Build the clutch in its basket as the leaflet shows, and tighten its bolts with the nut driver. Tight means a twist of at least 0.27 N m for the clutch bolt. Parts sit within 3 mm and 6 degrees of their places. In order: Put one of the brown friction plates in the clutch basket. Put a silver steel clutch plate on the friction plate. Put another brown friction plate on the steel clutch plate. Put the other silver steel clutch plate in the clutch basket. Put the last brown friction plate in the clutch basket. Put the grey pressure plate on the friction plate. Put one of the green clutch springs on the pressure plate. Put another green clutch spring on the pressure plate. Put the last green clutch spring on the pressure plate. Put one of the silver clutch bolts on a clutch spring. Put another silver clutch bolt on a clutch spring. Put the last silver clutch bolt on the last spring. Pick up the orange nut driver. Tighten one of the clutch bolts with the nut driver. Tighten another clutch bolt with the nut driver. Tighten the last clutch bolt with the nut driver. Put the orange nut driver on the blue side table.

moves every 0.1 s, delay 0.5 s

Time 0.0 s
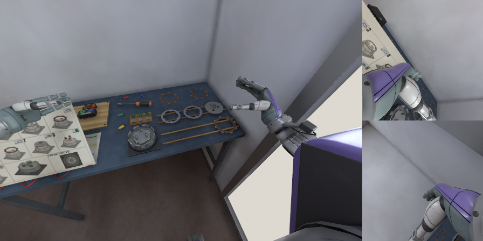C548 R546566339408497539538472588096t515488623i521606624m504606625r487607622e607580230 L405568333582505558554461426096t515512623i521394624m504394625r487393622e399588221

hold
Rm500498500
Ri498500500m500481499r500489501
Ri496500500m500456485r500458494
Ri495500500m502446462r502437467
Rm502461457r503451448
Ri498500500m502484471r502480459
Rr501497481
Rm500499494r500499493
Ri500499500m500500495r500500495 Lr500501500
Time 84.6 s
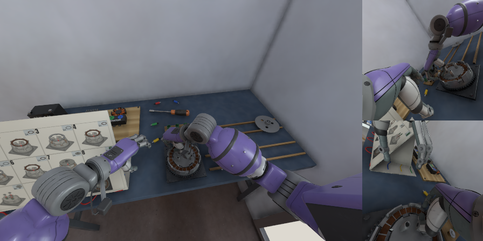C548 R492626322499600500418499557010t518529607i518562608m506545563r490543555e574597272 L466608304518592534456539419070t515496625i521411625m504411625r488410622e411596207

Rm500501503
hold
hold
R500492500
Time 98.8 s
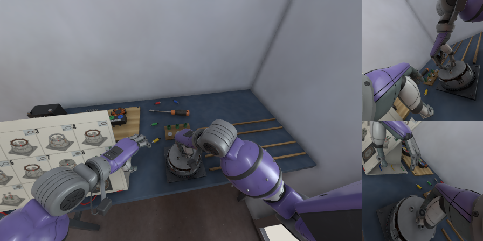C548 R503617313499600500435499576009t515530624i515563625m507545563r490543556e576602258 L466608304518592534456539419070t515496625i521411625m504411625r488410622e411596207

hold
R500499500
hold
Rt500512497i502488496
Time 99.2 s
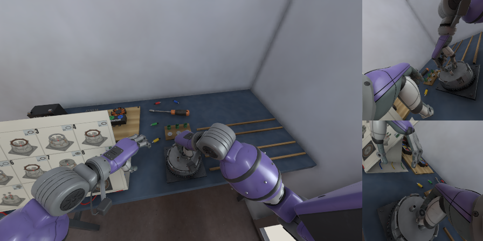C548 R503619313499600500436499577009t515530624i515563625m507545563r490543556e576602257 L466608304518592534456539419070t515496625i521411625m504411625r488410622e411596207

R500500500t500504499i501496499
Rt500499500i500501500
Ri500501500
Rt500498500i499502500
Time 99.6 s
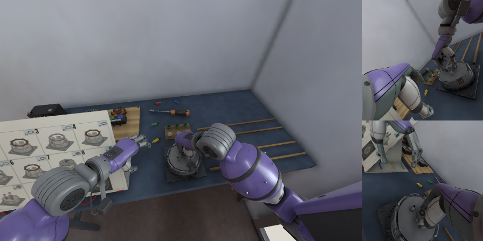C548 R503619313499600500436499577009t515530624i515563625m507545563r490543556e576602257 L466608304518592534456539419070t515496625i521411625m504411625r488410622e411596207

Rt500498500i500502500
Rt500495500i500505500m500500502r500499502
Rt500497500r500499505
Rm500498507r500497506
Rm500498508r500498506
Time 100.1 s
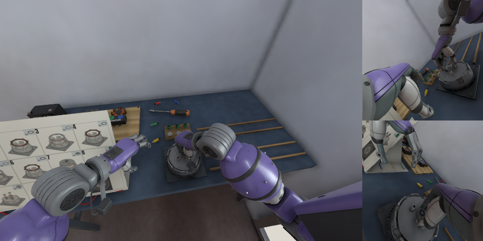C548 R503619313499600500436499577013t515527624i515565625m507545563r490543556e576602257 L466608304518592534456539419070t515496625i521411625m504411625r488410622e411596207

Rm500499507r500499505
Rm500501504
Rm500501502r500500502
hold
hold
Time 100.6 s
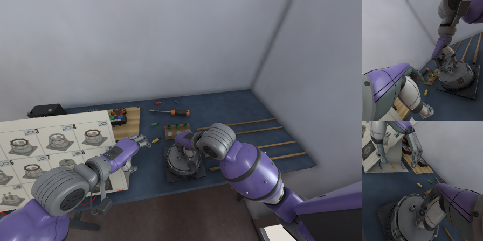C548 R503619313499600500436499577018t515524624i515570625m507543568r490540561e576602257 L466608304518592534456539419070t515496625i521411625m504411625r488410622e411596207

R500491500
R500482500
R500475500
R500474500
R500477500
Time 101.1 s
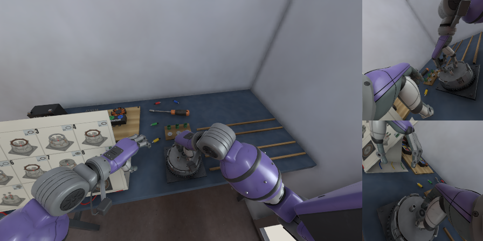C548 R503619313499600500436499577018t515524624i515570626m507543574r490540566e576602257 L466608304518592534456539419070t515496625i521411625m504411625r488410622e411596207

R500482500
R500490500
hold
hold
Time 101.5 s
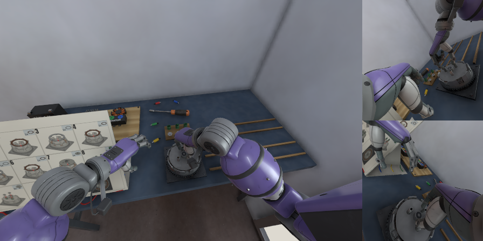C548 R503612313499600500436499577018t515524624i515570626m507543574r490540566e574601262 L466608304518592534456539419070t515496625i521411625m504411625r488410622e411596207

Rt500499500
Rt500496501i500505501m499500505
Rt500485502i500515502m499504521
Rt500474501i503526501m498525543
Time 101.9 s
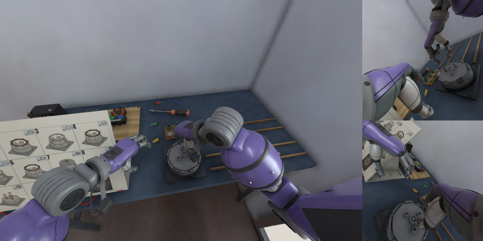C548 R503606313499600500436499577018t515524624i515570626m507543574r490540566e573600265 L466608304518592534456539419070t515496625i521411625m504411625r488410622e411596207

Rt501471498i506525498m499548544
Rt501479497i506519497m499556526
Ri506509497m502535506
Rm502518499
hold
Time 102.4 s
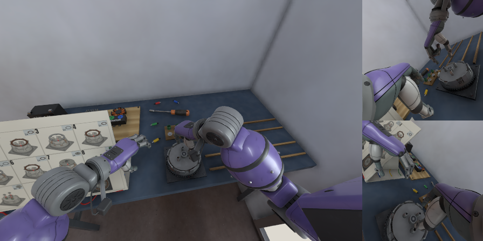C548 R503606313499600500436499577044t514509626i516587628m505549599r490540566e573600265 L466608304518592534456539419070t515496625i521411625m504411625r488410622e411596207

Ri500501500
hold
hold
hold
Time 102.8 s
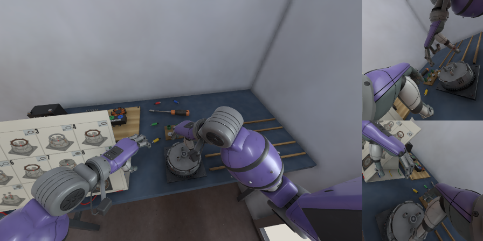C548 R503606313499600500436499577096t515488623i524605624m506603625r490540566e573600265 L466608304518592534456539419070t515496625i521411625m504411625r488410622e411596207

R498496504501499500500t500509501i500491501m500494500
R496492509503499501500t500515501i500486501m500489500
R493491517505498503500t500515501i500486501m500487501
R491494524507497504500t499513500i500488500m500487500
R488496530509496504500t499514500i500488500m500488500
R486497533510496505500t500514500i500489500m500488500
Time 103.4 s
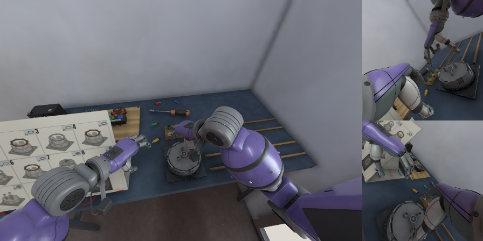C548 R503605313499600501436499577096t515490623i524603625m506605625r490540566e572600266 L466608304518592534456539419070t515496625i521411625m504411625r488410622e411596207

R486501535509495504500t500512500i500488500m500488500
R486506536506494503500t500510500i500488500m500488500
R486511536500492500500t500507500i500495500m500488500
R486515535496490496500t500502500i500495500m500495500
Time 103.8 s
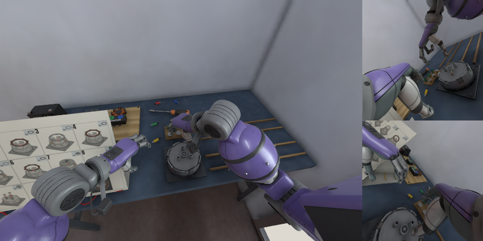C548 R499602323495599510433489573062t515509624i524584625m506588625r490540566e571599269 L466608304518592534456539419070t515496625i521411625m504411625r488410622e411596207

R486518535493489495500t500499500i500499500
R486521533492489494500t500504499i500496499m500498499
R488521529493491495500t500501500i500499500m500498500
R490520524494492496500t500503500i500498500m500498500
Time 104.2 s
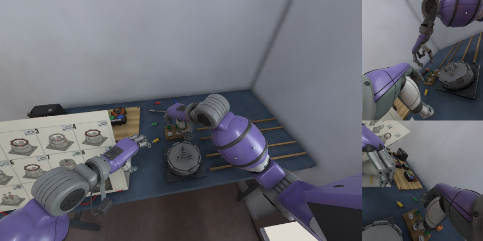C548 R493605338490598516427482566034t515523624i524571626m506572625r490540566e568597276 L466608304518592534456539419070t515496625i521411625m504411625r488410622e411596207

R493520517496494497500t501509498i500495499m500496499r500501498
R495519511498496498500t500500501i500501500m500499500r500500501
R498517505t500497500i500502500m500501500r500500501
R499513502m500502501
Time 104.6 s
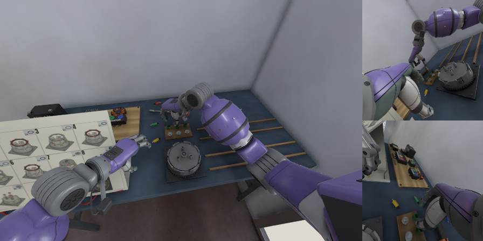C548 R488613351497600505417495556028t515525624i524568625m506569625r490540566e560590288 L466608304518592534456539419070t515496625i521411625m504411625r488410622e411596207

R500508500t500498500
hold
hold
hold
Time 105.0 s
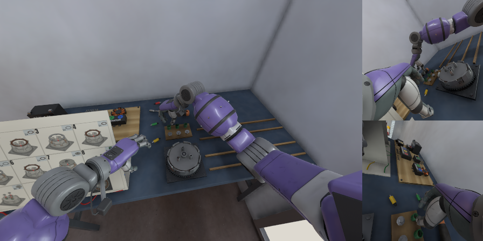C548 R486620356500600500414500550025t515527624i524567625m506567625r490540566e555588292 L466608304518592534456539419070t515496625i521411625m504411625r488410622e411596207

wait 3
R499506499
R499511498499500499500
R499514498
R500512500
R500508500
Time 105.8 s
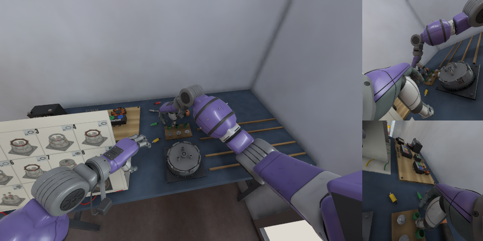C548 R486622356500600500414499551028t515525624i524568625m506569625r490540566e555588291 L466608304518592534456539419070t515496625i521411625m504411625r488410622e411596207

hold
hold
hold
Rt500505500i500496500m500495500
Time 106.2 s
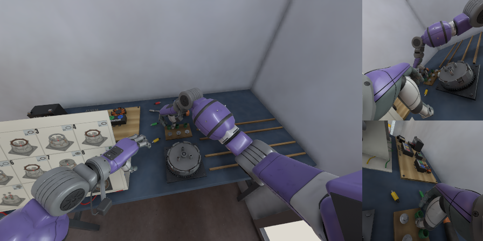C548 R485627356501600499414501550028t515525624i524568625m506569625r490540566e554589290 L466608304518592534456539419070t515496625i521411625m504411625r488410622e411596207

hold
Rt500505500i500496500m500494500
Rt500504500i500496500m500494500
Rt500504500i500496500m500494500
Rt500501500i500496500m500497499
Rt500499500i500496500m500500499
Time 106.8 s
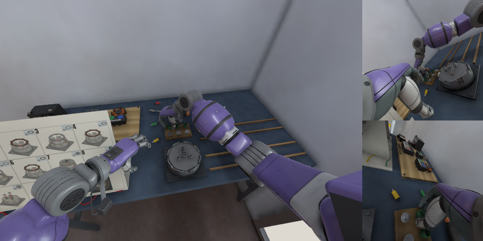C548 R485628356500600499414501550024t515527624i524566625m506566626r490540566e554589290 L466608304518592534456539419070t515496625i521411625m504411625r488410622e411596207

Ri500496500
Ri500496500
Rt500504499i500500499m500499500
Rt501509498i499499499m500497499r500500498
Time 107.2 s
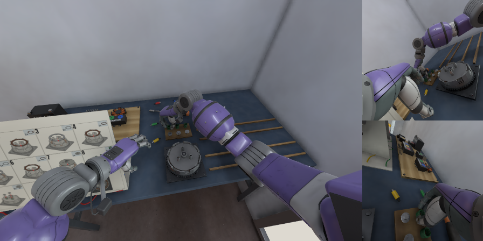C548 R485628356500600499414501550015t515531625i524561625m506560626r490540566e554589290 L466608304518592534456539419070t515496625i521411625m504411625r488410622e411596207

Rt501507498i499500499m500498499r500500497
Rt500505499i500498500r500500497
Ri500497499m500497499r500500497
Rt500505499r500500497
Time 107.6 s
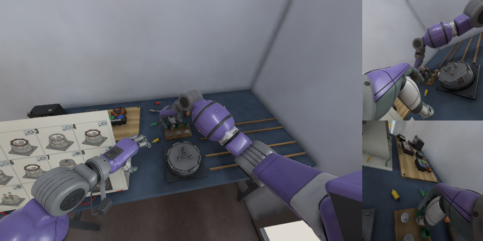C548 R485628356500600500414501551015t515529625i524557626m506560625r490540566e554589290 L466608304518592534456539419070t515496625i521411625m504411625r488410622e411596207

Ri499497499
Rr500501498
R500498500
R500494500
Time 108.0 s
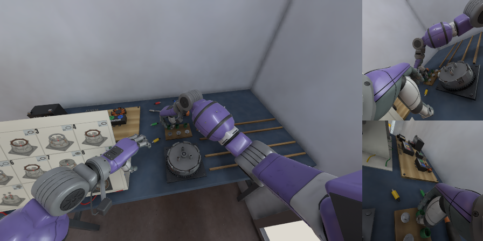C548 R485628356500600499414501551013t515532624i524559625m506561625r490540563e554589290 L466608304518592534456539419070t515496625i521411625m504411625r488410622e411596207

R501490500
R501489499
R503486495
R505480490
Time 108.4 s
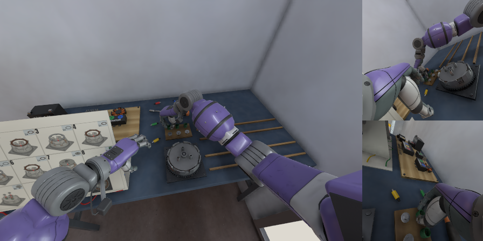C548 R485628356501600499414501550013t515531624i524558625m506560625r490541560e554589290 L466608304518592534456539419070t515496625i521411625m504411625r488410622e411596207

R508475484
R511473480
R514477476500498500500t501507498m500496498r500501499
R516482471500497500500r500501498
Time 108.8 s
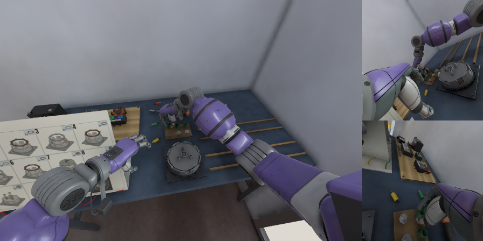C548 R486623355500600500414501551013t515531624i524558625m506560625r490541559e555589291 L466608304518592534456539419070t515496625i521411625m504411625r488410622e411596207

R518489466499496500500t501508498i499496499
R521494462499495500500r500501498
R522499460499495500500t500508498
R522501458499494500500
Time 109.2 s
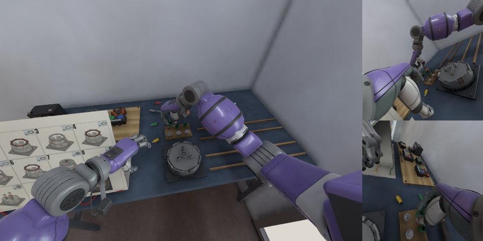C548 R490613347500600500413500550013t515532624i524558625m506560625r490542559e562589289 L466608304519592534456539419070t515496625i521411625m504411625r488410622e411596207

R522501459500494500500e529504472
R522502459500494500500
R520502463500495500500
R516501471499496500500
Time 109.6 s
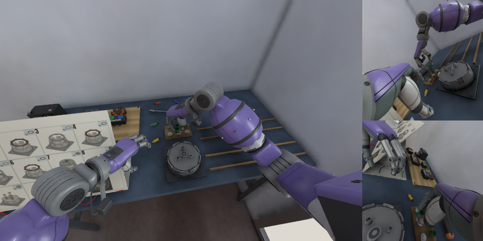C548 R498610332500600500410500544012t515532624i523558625m507560625r490543557e573591281 L466608304519592534456539419070t515496625i521411625m504411625r488410622e411596207

R511501481499497500500t500507499i500497499
R504500492t500506499
Rt500505499i500498499m499497499r500499501
hold
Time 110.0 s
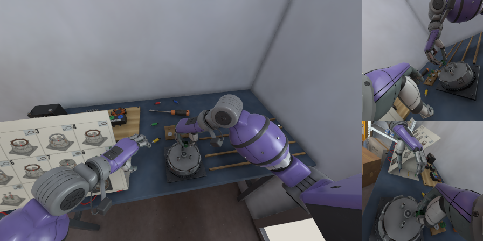C548 R507610316500600501407500537012t515532624i523558625m507560625r490543557e585592270 L466608304519592534456539419070t515496625i521411625m504411625r488410622e411596207

hold
hold
R500505499
R500509499
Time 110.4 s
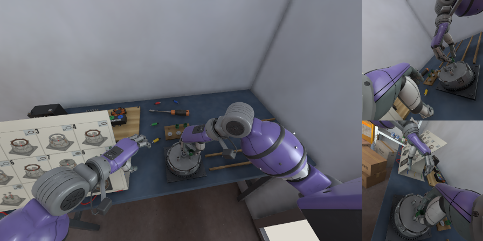C548 R510610311500600500406500535012t515531625i524558625m506560625r490543557e589591267 L466608304518592534456539419070t515496625i521411625m504411625r488410622e411596207

R500511499
R500511500
R500511500
R500509500
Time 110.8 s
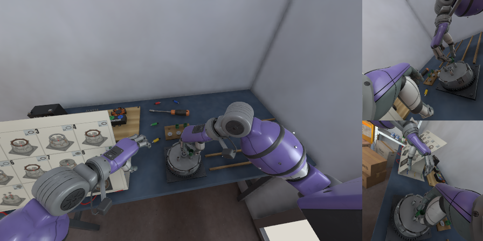C548 R510611311500600500406500535012t515532625i524558625m506560625r490542557e589591266 L466608304518592534456539419070t515496625i521411625m504411625r488410622e411596207

R500505500
R500502500
hold
hold
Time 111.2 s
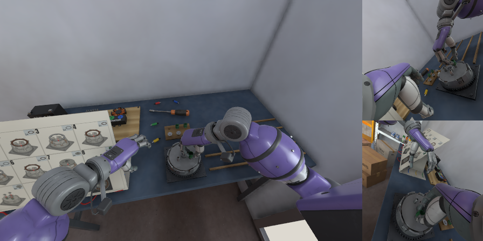C548 R510615310500600500406500535012t515532625i524558625m506560625r490542557e589592264 L466608304518592534456539419070t515496625i521411625m504411625r488410622e411596207

Rt500503499i500499500m500499500
Rt500501500i500499500m500499500
Rt500499500i500501500m500501500
Rt500498500i500502500m500502500
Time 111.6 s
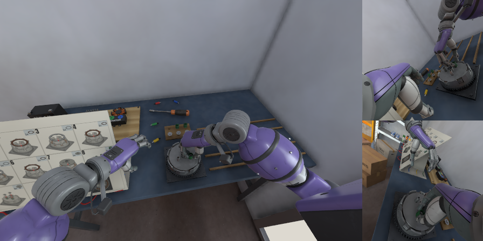C548 R510617310500600500406500535012t515532625i524558625m506560625r490542557e590592263 L466608304518592534456539419070t515496625i521411625m504411625r488410622e411596207

Rt500498500i500503500m500503500
Rt500497500i500503500m500503500
Rt500497500i500506500m500504500r500499503
Rr500499505
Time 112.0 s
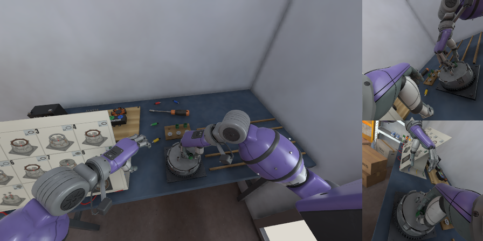C548 R510617310500600500406500535014t515531625i524558625m506561625r490542557e590592263 L466608304518592534456539419070t515496625i521411625m504411625r488410622e411596207

Rm501503500r500499506
Ri500503501m501503501r500499505
Ri500503501
Ri500504501r500500502
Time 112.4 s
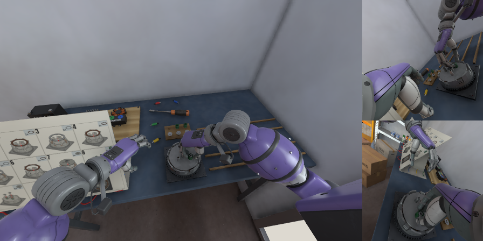C548 R510617310500600500406500535021t515527625i524563625m506564625r490542558e590592263 L466608304518592534456539419070t515496625i521411625m504411625r488410622e411596207

Rm500503501
Rm500503500
Ri500505501
hold
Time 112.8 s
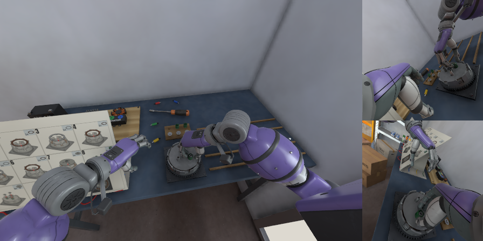C548 R510617310500600500406500535024t515527625i524565625m506566625r490540566e590592264 L466608304518592534456539419070t515496625i521411625m504411625r488410622e411596207

R500495501t500499500i500507501m500503501
R500483501m500503501
R498475507502500501500i500503500m500501500
R495475517505501502500i500498500m500499500
R491481530509502504500
R487488544513503507500m500499500e485504511
R485497551511503506500e479506512
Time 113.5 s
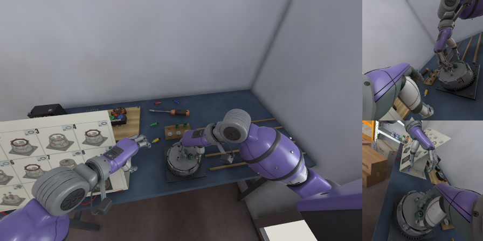C548 R510614310500600500406500535029t515526625i524571626m506570626r490540566e590592265 L466608304518592534456539419070t515496625i521411625m504411625r488410622e411596207

R484505555506505503500
R483513557499506500500
R484520556492507497500
R485523550489507496500
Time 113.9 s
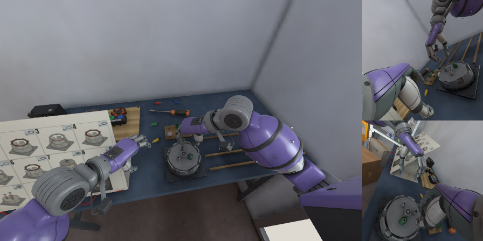C548 R506606323494599512407490536028t515526625i524569626m506569626r490540566e586591271 L466608304518592534456539419070t515496625i521411625m504411625r488410622e411596207

R487525542489507495500
R491526528492505496500
R496524514
R499519505499501500500
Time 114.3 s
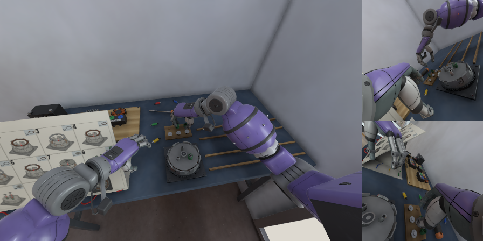C548 R500610345494599512411490543028t515526625i524569626m506569626r490540566e573591282 L466608304518592534456539419070t515496625i521411625m504411625r488410622e411596207

R500510501
hold
hold
hold
